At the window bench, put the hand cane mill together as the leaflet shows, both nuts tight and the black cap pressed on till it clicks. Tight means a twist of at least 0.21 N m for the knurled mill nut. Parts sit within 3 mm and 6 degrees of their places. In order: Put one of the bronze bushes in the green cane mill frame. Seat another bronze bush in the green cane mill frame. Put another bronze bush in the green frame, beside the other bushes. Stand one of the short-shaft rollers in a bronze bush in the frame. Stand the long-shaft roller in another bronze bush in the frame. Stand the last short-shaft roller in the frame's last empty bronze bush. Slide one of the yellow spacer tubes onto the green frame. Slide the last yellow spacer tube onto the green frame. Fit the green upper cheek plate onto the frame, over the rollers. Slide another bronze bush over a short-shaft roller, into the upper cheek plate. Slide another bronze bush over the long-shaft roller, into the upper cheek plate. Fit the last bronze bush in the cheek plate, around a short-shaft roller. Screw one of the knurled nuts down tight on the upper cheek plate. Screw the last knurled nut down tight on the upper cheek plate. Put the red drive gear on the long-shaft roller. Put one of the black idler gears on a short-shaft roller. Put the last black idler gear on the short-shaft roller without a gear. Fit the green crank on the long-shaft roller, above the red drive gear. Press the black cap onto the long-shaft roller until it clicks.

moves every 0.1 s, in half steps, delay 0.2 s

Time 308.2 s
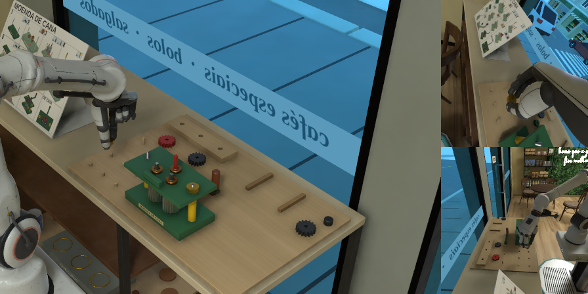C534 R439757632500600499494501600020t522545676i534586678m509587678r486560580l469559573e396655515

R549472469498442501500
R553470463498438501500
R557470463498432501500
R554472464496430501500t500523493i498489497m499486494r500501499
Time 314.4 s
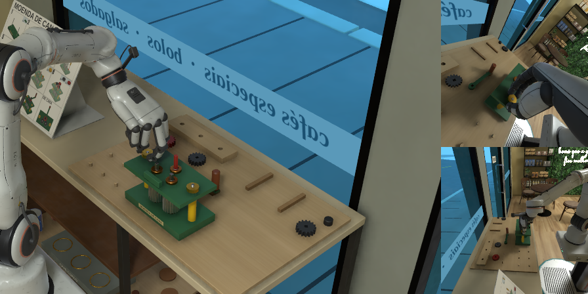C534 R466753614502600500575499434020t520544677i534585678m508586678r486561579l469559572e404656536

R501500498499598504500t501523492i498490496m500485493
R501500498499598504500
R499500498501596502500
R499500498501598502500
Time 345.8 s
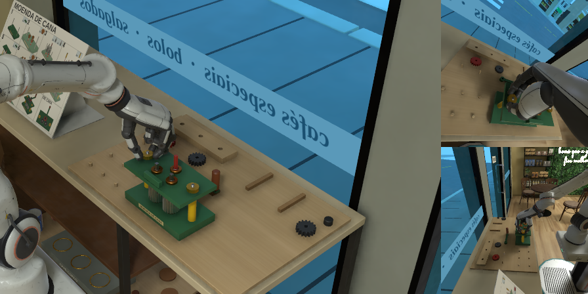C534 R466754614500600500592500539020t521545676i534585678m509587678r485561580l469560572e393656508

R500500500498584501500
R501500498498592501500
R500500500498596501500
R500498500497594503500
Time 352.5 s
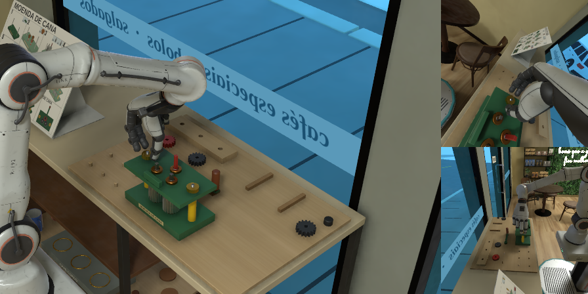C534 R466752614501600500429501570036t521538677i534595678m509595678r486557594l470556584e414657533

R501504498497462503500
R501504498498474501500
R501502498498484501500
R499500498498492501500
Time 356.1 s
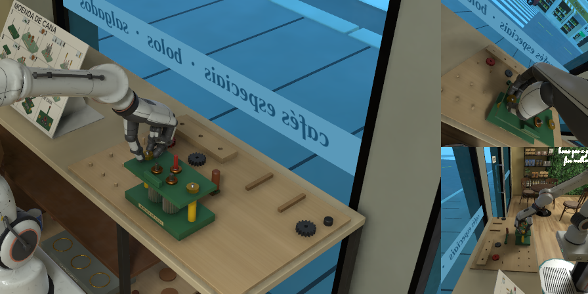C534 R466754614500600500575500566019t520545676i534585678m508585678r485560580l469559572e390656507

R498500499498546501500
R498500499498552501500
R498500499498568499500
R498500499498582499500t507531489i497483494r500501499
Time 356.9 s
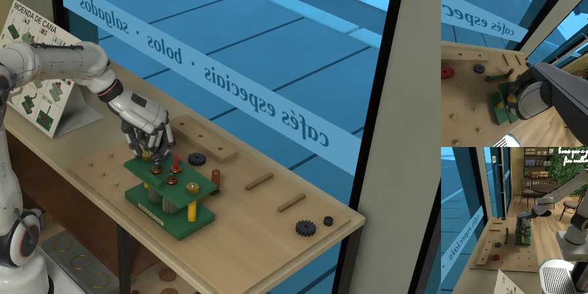C534 R466754614501600501599499483019t521545676i535585679m508585678r486561580l469559572e400655522

R499500502498542501500
R500500500499516502500
hold
hold
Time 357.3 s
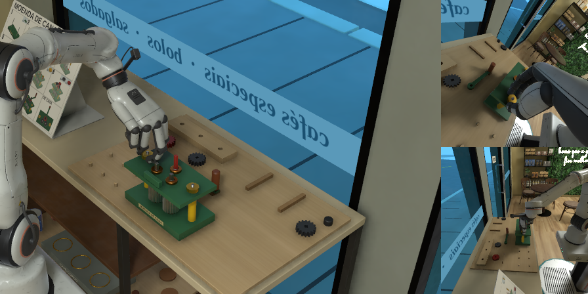C534 R466754614502600499578498437019t520545676i535584678m508585678r486561580l469559572e405656538

R500500500499506502500
R500500500499514502500
R500500500501518502500
R500500500501518502500
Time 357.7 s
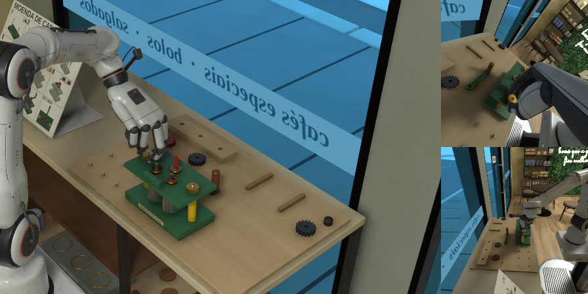C534 R466754614502600499576498435019t521545676i535584678m508585678r486561580l469559572e406657540

R500500500502516501500
R500500500500514500500
R500500500499510502500
hold
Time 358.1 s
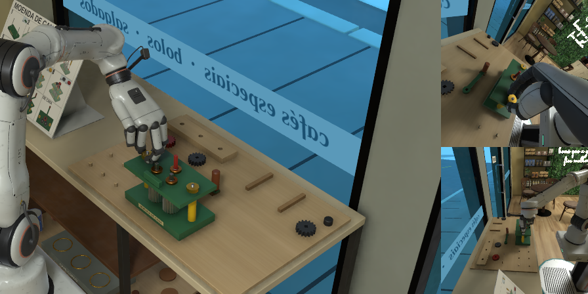C534 R466754614502600499567498426019t520545676i535584678m508585678r486561580l469559572e407658543

Rt508531489m500485493
hold
R500500500502502501500
R500500500502508501500
R500500500501514502500
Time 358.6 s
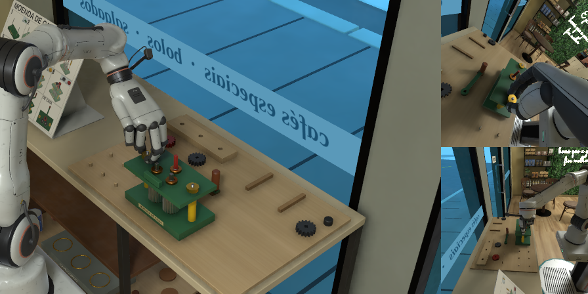C534 R466754614501600498564498423019t521545676i535584678m509585678r486561580l469559572e407658544

R500500500501516502500
R500500500502516501500
R500500500502518501500
R500500500499516502500
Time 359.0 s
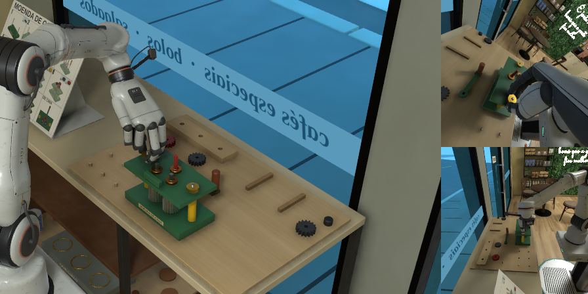C534 R466754614501600499558498418019t521545676i535584678m509586678r486561580l469559572e408659546

R500500500499510502500
Rt509531489
Ri495483493
hold
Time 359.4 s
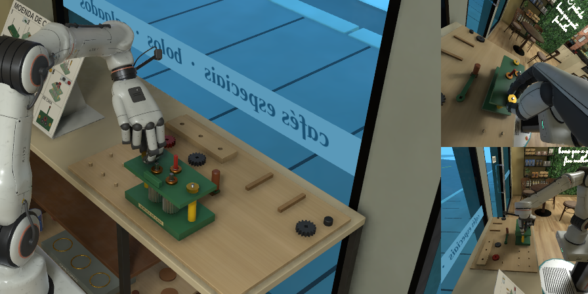C534 R466754614501600498549498413019t521545676i535584678m509586678r486561580l469559572e410660549

R500500500502502501500
R500500500502508501500
R500500500501514502500
R500500500501518502500
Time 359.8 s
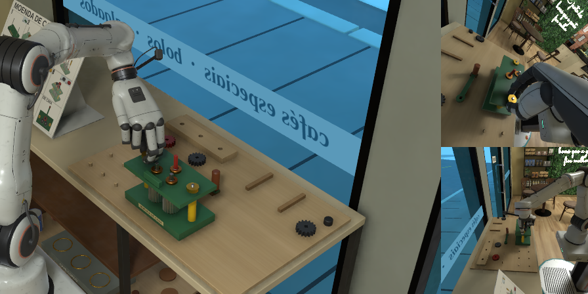C534 R466754614502600498549498413019t521545676i533585678m509585678r486561580l469559572e410660549

R500500500502518501500
R500500500502518501500
R500500500500516500500
hold
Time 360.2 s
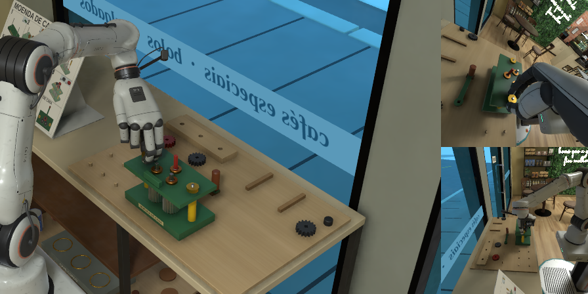C534 R466754614501600499539498408019t521544676i533585678m509585678r486561580l469559572e411661551

R500500500502504501500
hold
hold
R500500500500508500500
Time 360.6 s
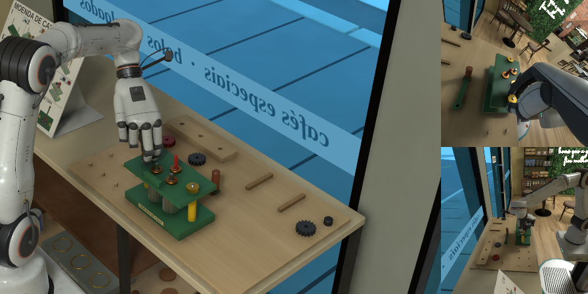C534 R466754614501600498533498406019t521544676i533585678m509586678r486561580l469559572e412661553

R500500500500516500500
R500500500502518501500
R501500498502518501500
R501500498502518501500
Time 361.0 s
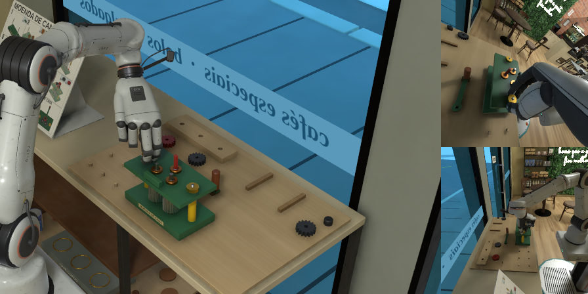C534 R466754614501600498528498404020t520544676i533585678m509586678r486561580l469559572e413662554

R498500499502518501500
R498500499500514500500t513532489i497484495
hold
hold
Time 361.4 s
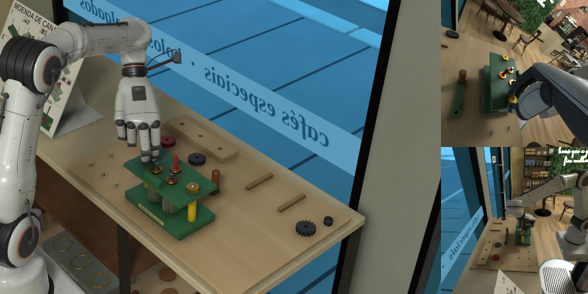C534 R466754614501600499517499402020t517544676i533584678m509586678r486561580l469559572e414663555

Rt516532489i497484494m498483492
hold
R499500498502510501500
R501500498502516501500
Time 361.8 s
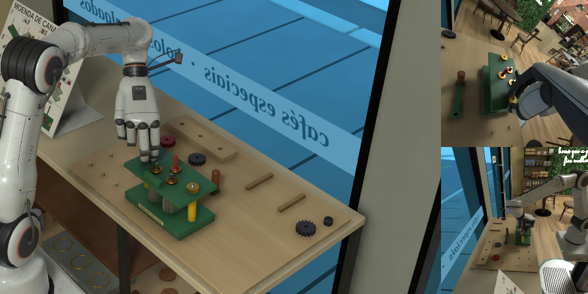C534 R466754614501600498515498401020t517544676i533584678m508586678r486561580l469559572e415663556

R500500500500520500500t517532489i497484494
R500500500500520500500
R501500498
R501500498500506500500i496482494
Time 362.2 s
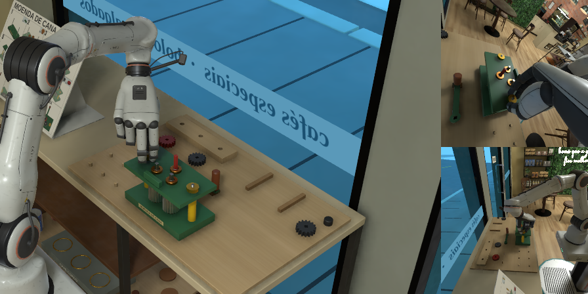C534 R466754614501600499506499400019t520545676i534585678m508586678r486561580l469559572e416664557

hold
hold
R501500498500508500500
R501500498500516500500
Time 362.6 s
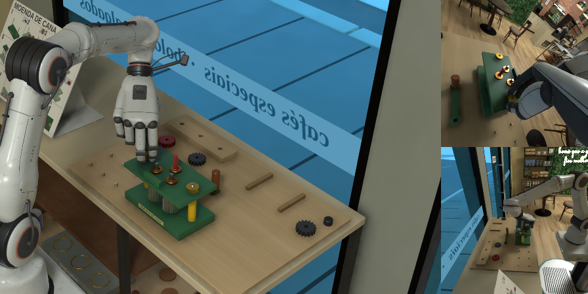C534 R466754614501600499503499400019t521545676i534585679m508586678r486561580l469559572e417664558

R501500498500520500500
R501500498500518500500
hold
R501500498502506501500
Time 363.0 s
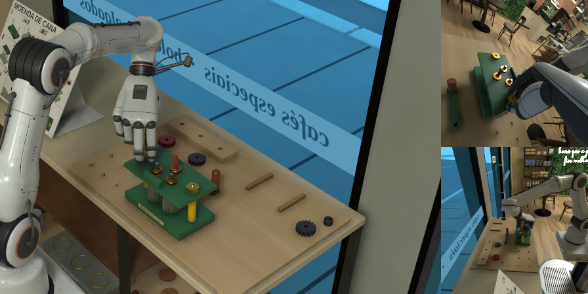C534 R466754614501600498493498400019t521545676i534585679m508586678r486561580l469559572e418665559

hold
hold
R501500498500508500500
R501500498500516500500
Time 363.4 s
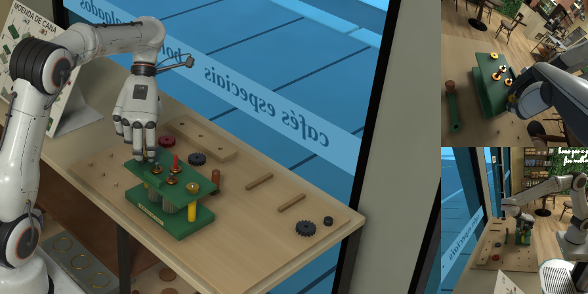C534 R466754614501600499490499400019t521545676i534585679m508586678r486561580l469559572e418665559

R501500498502518501500
R501500498501518502500
Rt500528489
Rt491520493i497485494m500482492
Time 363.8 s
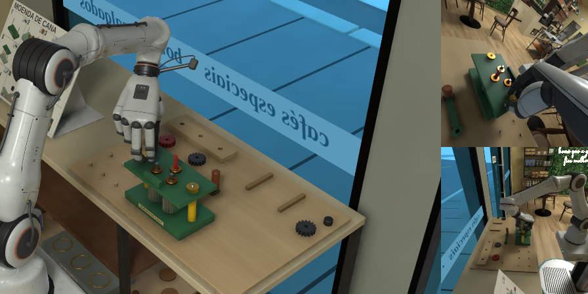C534 R467754614501600499481499402015t532548676i533583678m507586678r486561580l469559572e419666559

R494498505502502501500t487510496i498488495m501486494
hold
Rt491505498i499488495
R494498507t491497502i500494497m500492496r500499502l501499502
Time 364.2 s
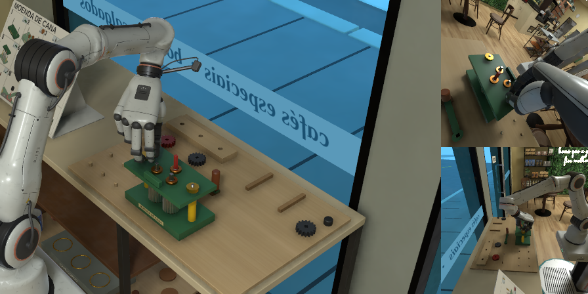C534 R467754613501600498478499403000t538567669i532580677m508585677r486561580l469559572e420666560

R492498506t490482506i501506500m500502499r500499505l500499505
Rt488472507i500511500m500509500r500497512l501497509
Rt487469508i501513501m500510501l501498506
R492500506t484465508m500509501
R495504503500494500500t482475504i500505501m500503501r500500503l500500502
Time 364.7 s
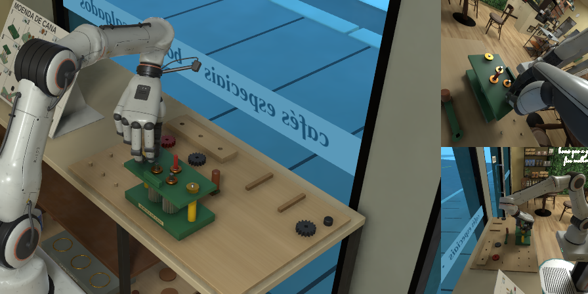C534 R467754613501600498477499403001t538565669i533586677m509588677r486559586l469557578e420666560

R499492498500474500500t492494501r500500502l500500502
R499488496500450500500t496501500m500499500l500500502
R499490498500430500500t502508499l501500502
R499494498500424500500t503506500
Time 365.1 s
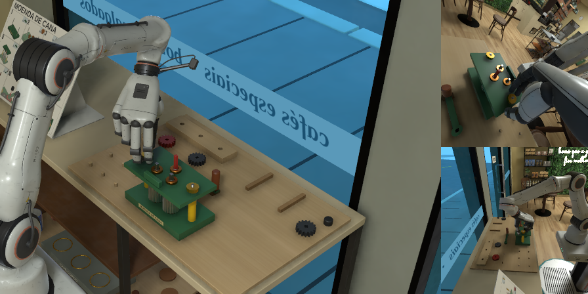C534 R466754615501600499485499401046t518528678i534595678m509596678r486557593l469556582e419666559

R499500498500438500500t503504500l501499501
R499504498501458498500t502502500l500499501
R501504498501472498500
R499502498501480498500
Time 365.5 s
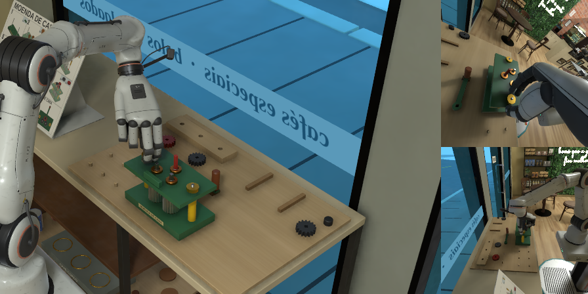C534 R466753614500600499535499406038t521536677i533595678m509595678r486557594l470556584e412661552

R499500498500488500500
hold
hold
hold
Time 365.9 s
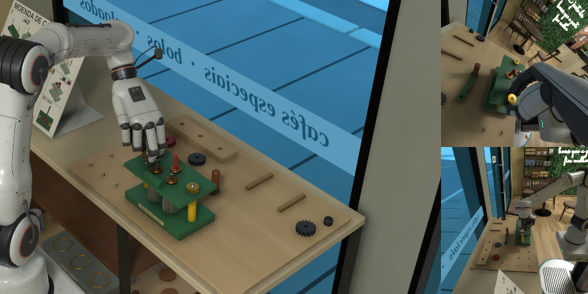C534 R466754614501600499550499413037t521537677i533595678m509595678r486557594l469555585e410659549

hold
R501500496t500506500i500494500m500494500
R502502494
Rt500506500i500494500m500494500
Rt500505500i500494500m500494500
Rt500500499i500494500m500494500
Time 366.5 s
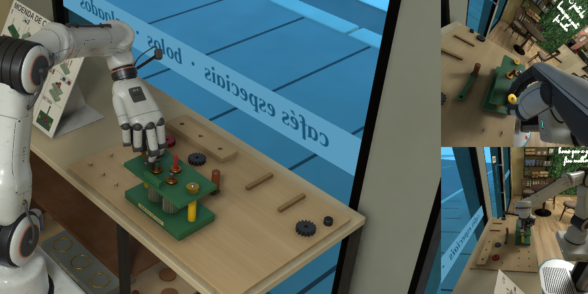C534 R466754614501600499550499413028t522542677i533591678m509591678r486557594l469555585e410659548

Ri500494499m500494499
Rt500509498i500496499m500497498
Rt501522495i499492497m499493496r500500497l501501497
Rt503533490i498488495m499488494r500500496l501501496
